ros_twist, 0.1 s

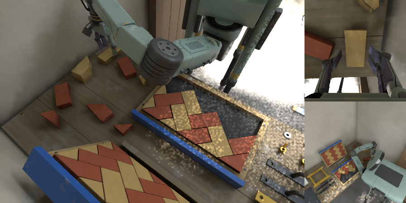R 372 -425 904, -1 0 -100, -25 -97 0, 64. Base. Camera 860 20 1454, -48 -23 -84, -42 91 -1

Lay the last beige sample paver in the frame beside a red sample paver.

twist: {linear: {x: 0.003, y: 0.001, z: -0.025}, angular: {x: 0.00, y: 0.00, z: 0.00}}
gripper: {position: 0.064}
cmd_vel: {linear: {x: 0.000, y: 0.000}, angular: {z: 0.00}}
